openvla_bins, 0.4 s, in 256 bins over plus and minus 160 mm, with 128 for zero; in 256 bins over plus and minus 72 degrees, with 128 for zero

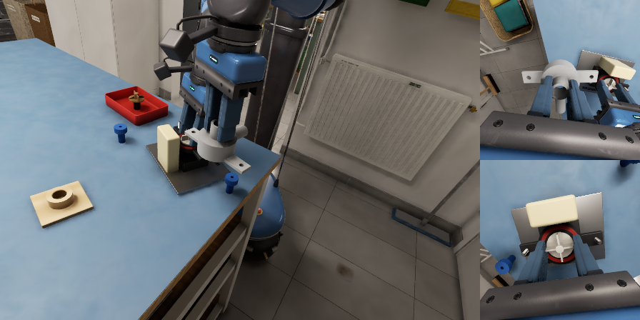R -108 -57 598, -32 80 51, -57 -59 57, 41. L -32 -51 421, -17 78 61, -60 -57 56, 25. Base. Camera 418, 17 -78 -61

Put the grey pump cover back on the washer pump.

128 128 127 128 128 128 149 128 128 128 128 128 128 42 128 128 128
